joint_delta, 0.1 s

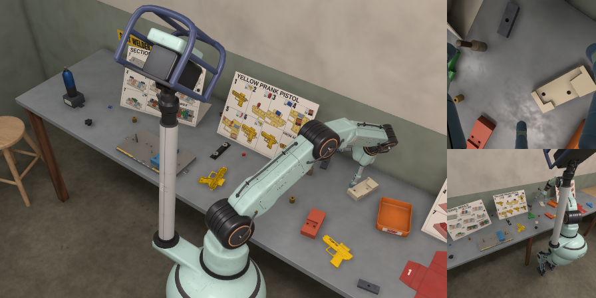R joints 23 47 63 32 66 49, 608 -143 119, 15 41 -90, 10 -91 -40, 142, tips 0 -91 141, 78 46 141, -78 45 141. Torso joints 254. Base. Camera -757 -507 1444, 59 43 -68, 59 -81 0

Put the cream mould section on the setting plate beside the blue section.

R529568388514554686500t500501501i500500500m500500500 B500500500
